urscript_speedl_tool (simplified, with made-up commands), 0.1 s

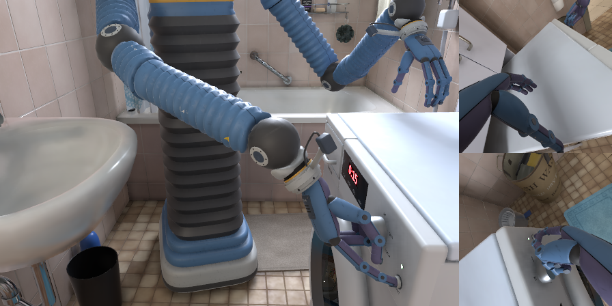R 253 335 445, 97 24 -4, -23 83 -52, 0, tips 35 90 107, 29 119 142, 5 31 68, -9 29 61. L 475 225 874, 0 100 0, -20 0 98, 116, tips 15 27 139, 23 -111 142, 6 -111 142, -11 -111 137. Camera 1135, -1 40 92, 100 2 0

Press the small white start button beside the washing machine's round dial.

right: speedl(in_tool([-0.009, 0.013, -0.072, 0.00, 0.00, 0.00]), a=5)
right: rq_move(255)
right: set_thumb([0.000, 0.000, 0.000])
right: set_index([0.000, 0.000, 0.000])
right: set_middle([0.000, 0.000, 0.000])
right: set_ring([0.000, 0.000, 0.000])
left: speedl(in_tool([-0.002, -0.004, 0.003, 0.00, 0.00, 0.00]), a=5)
left: rq_move(0)
left: set_thumb([0.000, 0.000, 0.000])
left: set_index([0.000, 0.000, 0.000])
left: set_middle([0.000, 0.000, 0.000])
left: set_ring([0.000, 0.000, 0.000])
